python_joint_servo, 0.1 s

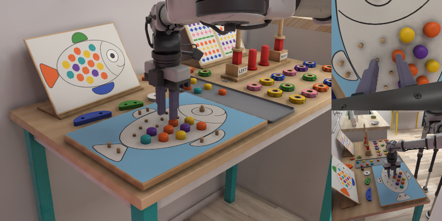R joints -65 100 103 121 88 74 55, 650 45 815, -1 0 -100, -94 34 1, 31. Torso joints 604. Base. Camera 254 838 1200, 41 -82 -40, -89 -45 -1
arm.servo_j([-1.127, 1.746, 1.801, 2.111, 1.532, 1.293, 0.962])
arm.gripper.move(0.031)
torso.move(0.604)
base.move(0.000, 0.000, 0.000)

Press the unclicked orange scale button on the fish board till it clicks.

arm.servo_j([-1.109, 1.769, 1.759, 2.142, 1.504, 1.304, 0.914])
